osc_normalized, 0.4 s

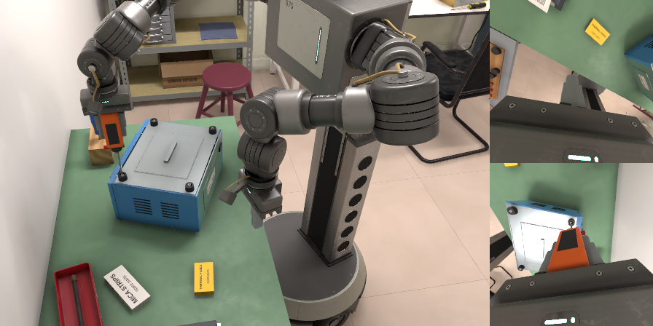R 657 -48 315, 0 0 -100, 96 -28 0, 42. L 470 351 271, 0 0 -100, -5 -100 0, 0. Base. Camera 838 907 1040, -38 -64 -67, -87 50 2

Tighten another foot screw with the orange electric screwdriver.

[-0.176, 0.155, 0.159, 0.000, 0.001, -0.022, 0.42, 0.000, 0.000, 0.000, 0.000, 0.000, 0.000, 1.00, 0.000, 0.000, 0.000]
